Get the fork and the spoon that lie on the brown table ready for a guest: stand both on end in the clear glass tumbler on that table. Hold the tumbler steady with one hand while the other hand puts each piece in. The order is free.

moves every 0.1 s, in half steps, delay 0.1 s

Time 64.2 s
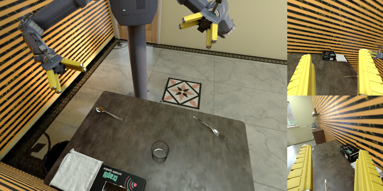C548 R424599364575507434434522428110e328592473 L553570394443507418422463551110e633613497

hold
R506504498 L502508498500498498500
R516512495500502502500 L506518496502494496460
R532522492500502504500 L509534491504490494460
R541528491500504504500 L511548489505484492460
R549534489500504506500 L513556485507482489460e474536504
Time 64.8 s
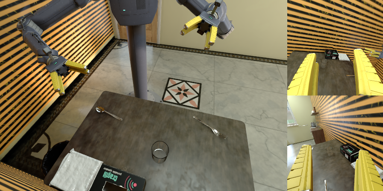C548 R429603363573508433433521429110e329589467 L554576392450511414417466544080e631617498

R553538486500504506500 L517562483509480487460e470540502
R557542484501506508500 L519568483511478487469e468540502
R563550484503506510500 L519574483511476487500e464544501
R573556479503506510500 L523586478513474485500e456548499
R585566476503506510500 L526598474517470483500e448554498
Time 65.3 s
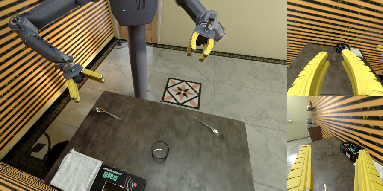C548 R445615359569513429428516433110e338582449 L559595387469524408407473524036e622628499

R590568474503508512500 L528604472519468485500e441554494
R590566472503508512500 L528604472519468485500e437552490
R588564470503508512500 L528602470521468486500e437548488
R588566470503508512500 L528602470521468486500e437544484
R588566468503508512500 L528602470521470488500e437540482
